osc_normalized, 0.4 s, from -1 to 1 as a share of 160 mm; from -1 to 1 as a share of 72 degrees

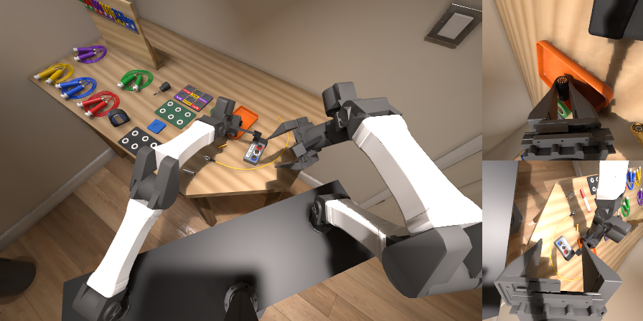R 252 -206 228, 38 53 -76, 88 3 47, 75. L 538 -211 29, 62 -38 -69, -55 42 -73, 22. Camera 16 -23 689, 46 -17 -87, -35 -94 0

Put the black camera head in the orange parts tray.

[0.000, 0.000, 0.000, 0.000, 0.000, 0.000, -1.00, 0.012, -0.009, -0.042, -0.011, -0.008, 0.000, 0.68]
